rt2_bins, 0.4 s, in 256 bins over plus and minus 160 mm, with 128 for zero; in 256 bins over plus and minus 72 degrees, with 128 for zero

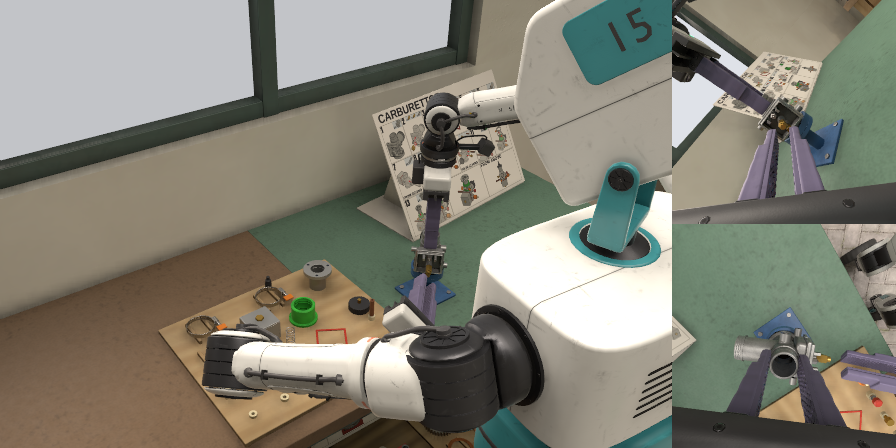R 535 -101 142, 0 0 -100, -80 60 0, 34. L 456 -35 98, 76 -65 -4, -48 -52 -71, 15. Base. Camera -355 613 914, 73 -41 -55, -49 -87 1

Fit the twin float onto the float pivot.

0 128 128 130 128 128 184 255 109 177 130 112 165 115 218 128 128 128
